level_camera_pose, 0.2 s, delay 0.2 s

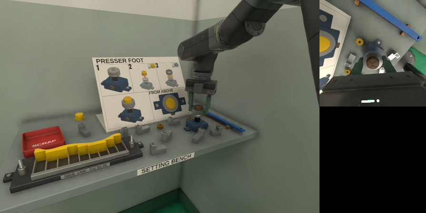R 164 247 656, 1 100 0, 89 -1 -46, 55. Camera 331, 1 34 94, 100 -3 0
R541562414501600500589499454055

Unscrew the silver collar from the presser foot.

R541562414501600500599499512070
